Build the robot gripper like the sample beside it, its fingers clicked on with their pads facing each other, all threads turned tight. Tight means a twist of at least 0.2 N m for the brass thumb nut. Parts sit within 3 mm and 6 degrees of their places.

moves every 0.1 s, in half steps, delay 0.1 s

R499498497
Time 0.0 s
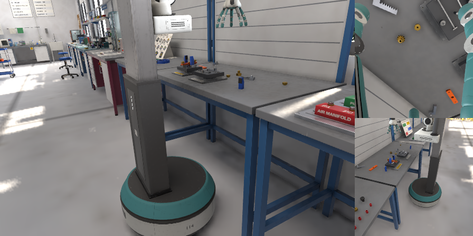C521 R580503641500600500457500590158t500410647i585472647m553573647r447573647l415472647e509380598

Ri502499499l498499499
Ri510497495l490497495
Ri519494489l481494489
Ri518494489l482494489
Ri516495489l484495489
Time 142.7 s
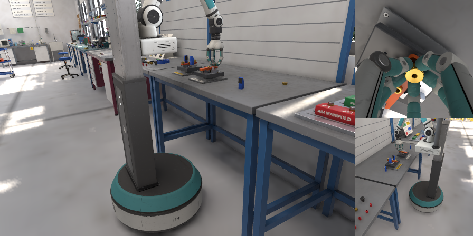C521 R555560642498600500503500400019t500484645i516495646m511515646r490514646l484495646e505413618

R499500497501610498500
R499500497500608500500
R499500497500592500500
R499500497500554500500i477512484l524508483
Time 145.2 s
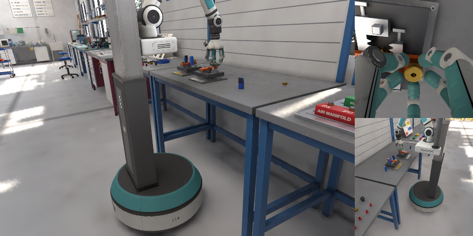C521 R555560641500600500597500475030t500477646i522493646m513519647r486519646l478493646e505412617

R498498499500392500500
R499498497500392500500
R499498497500392500500
R499500497500392500500
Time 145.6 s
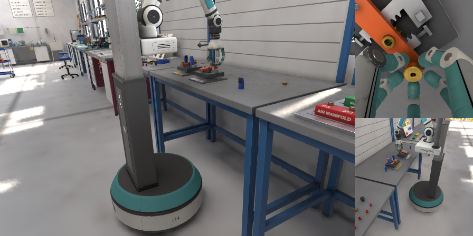C521 R555560642500600500585500552030t500477646i522493646m513519647r486519646l478493646e504412617

R499500497500392500500
R499498497500392500500
R499498497500392500500
R499498497500392500500
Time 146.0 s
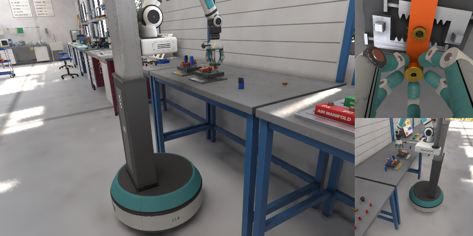C521 R555560642500600500522500598030t500477646i522493646m513519647r486519646l478493646e504412617

R499498497500392500500
R499498497500392500500
R499498497500392500500
R498498499500392500500
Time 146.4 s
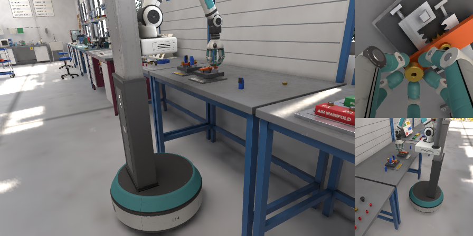C521 R555560641500600500445500584030t500477646i522493646m513519647r486519646l478493646e504412617

R498498499500394500500
R499500497500396500500
R499500497500398500500
R499498497500410500500
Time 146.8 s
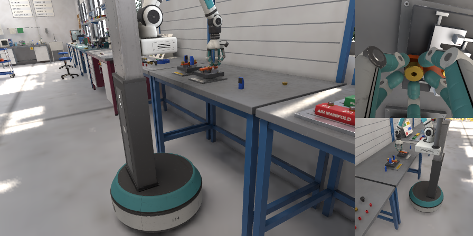C521 R555560642500600500402500521030t500477646i522493646m513519647r486519646l478493646e504412617

R499498497500446500500
hold
Rm500501500
hold
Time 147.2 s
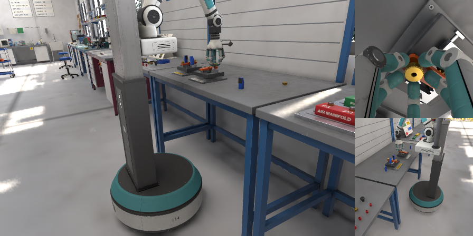C521 R555560642500600499402500478030t500477646i522493646m513519647r486519646l478493646e504412618

Rt500502501i499501501m498498500r501499501l501500501
Rt500504501i496501501m497495500r503497501l504501501
R501496498503502499500t500505500i496501500r503496500
Rt500506500i494502500m497495500r504495500l505502500
R499498497500504500500t500506499i494502499m499499499r504495499l506502499
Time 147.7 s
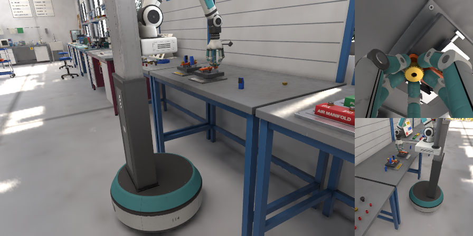C521 R555560642500600500402500479024t500480647i520494647m512516647r488517647l480494647e504412617

R499500497500514500500t500501500i494502500r501499500l504501500
R499500497500532500500t500507496i492503495m494491494r505492495l509503495
R499500497500564500500t500513492i482506488m487482488r511484488l518505488
R499500497500590500500t500520488i475509481m483476482r516477481l527508481
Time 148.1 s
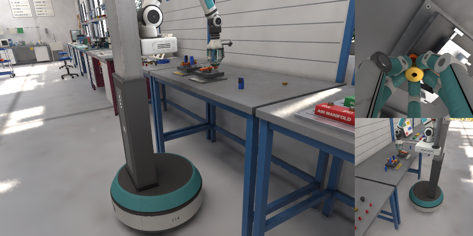C521 R555560641501600500400501491021t500482647i517494648m511516647r489516647l482495648e504412617

R499498497500602500500t500519488i475509482r515477482
R499498497500604500500
R499498497500606500500i476510483
R498496499500606500500l525509483
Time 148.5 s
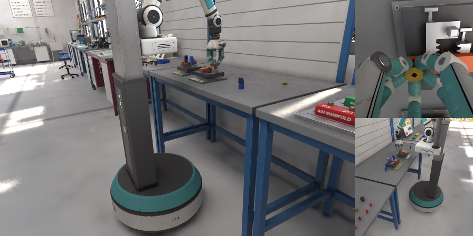C521 R555560641500600500418500558018t500484646i516494646m510514646r491515646l484494646e504412617

R498498499500608500500
R499498497500608500500
R498496499500608500500
R498498499500608500500i476511483
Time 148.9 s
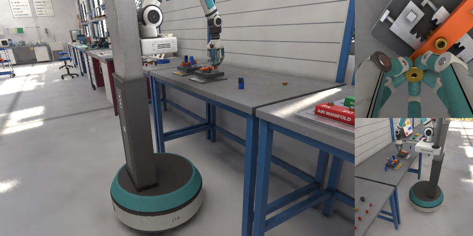C521 R555560641500600499484501599018t500484646i516494646m510514646r491515646l484495646e504412617

R501498498500608500500
R501498498500608500500
R500498500501610498500i476512483r513476483
R500498500501610498500
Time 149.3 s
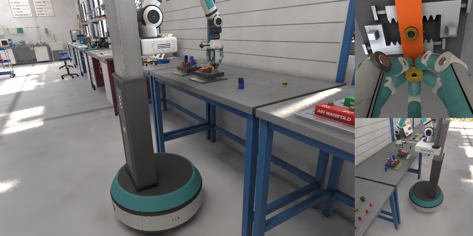C521 R555560641499600499559501580018t500484646i516494646m510514646r491515646l484495646e505412617

R501498498500608500500
R501498498500608500500
R501498498500608500500
R501498498501608498500
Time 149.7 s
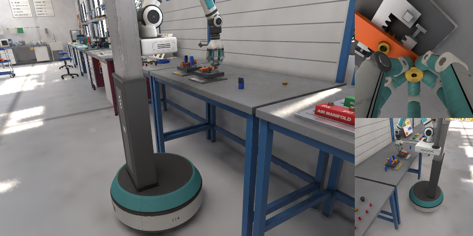C521 R555560641499600499599501513018t500484646i516494646m510515646r490514646l484495646e505412618

R501498498501608498500
R501498498501608498500
R501498498502610501500
R501498498502608501500
